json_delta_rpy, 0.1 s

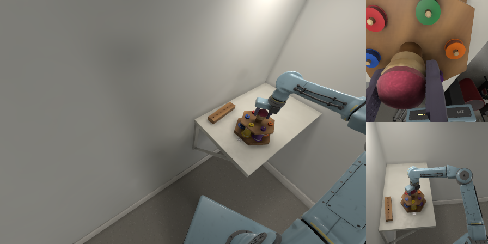R 626 47 140, 1 0 -100, 8 -100 0, 46. Base. Camera 10 218 656, 59 28 -76, 43 -90 0

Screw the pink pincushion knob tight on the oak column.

{"arm": {"position": {"x": -3.9, "y": 1.0, "z": 0.4}, "rotation": {"roll": 0.2, "pitch": 0.1, "yaw": -10.3}, "grip": 0.58}}
